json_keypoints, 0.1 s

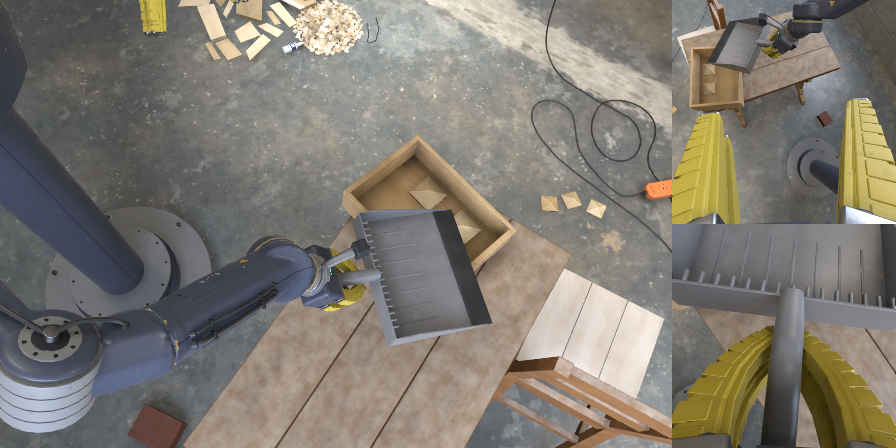R 737 -53 887, 44 29 -85, 54 -84 0, 0. L 436 148 1259, 48 -48 -73, -57 -81 15, 110. Camera 774 -370 1926, -9 38 -92, 96 29 2
{"right": {"points": [683.4, -88.2, 989.2, 731.2, -45.1, 887.5, 742.1, -61.9, 887.4]}, "left": {"points": [377.9, 205.7, 1346.6, 398.8, 95.4, 1268.9, 473.0, 200.3, 1248.8]}}

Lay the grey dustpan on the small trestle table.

{"right": {"points": [681.2, -98.4, 982.2, 737.7, -61.6, 882.5, 745.9, -79.9, 882.4]}, "left": {"points": [377.7, 205.8, 1346.7, 398.6, 95.5, 1269.0, 472.8, 200.5, 1248.9]}}
